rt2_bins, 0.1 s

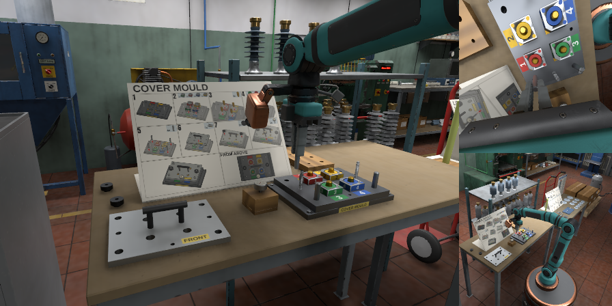R 507 -123 112, 0 -1 -100, -92 40 0, 11. Base. Camera 81 435 315, 75 -60 -30, -62 -78 1

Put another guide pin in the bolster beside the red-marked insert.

0 130 130 122 128 128 128 255 128 128 128
